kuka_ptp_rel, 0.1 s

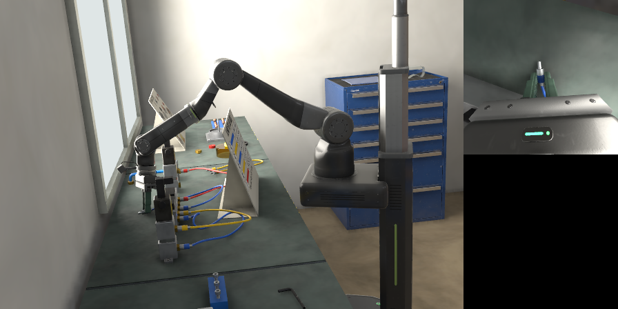R joints -28 66 51 13 57 -21, 677 311 16, 1 23 -97, 68 -72 -16, 14. Torso joints 504. Base. Camera -164 1883 678, 30 -92 -27, -95 -29 -8

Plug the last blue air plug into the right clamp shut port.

GRIP(0.0)
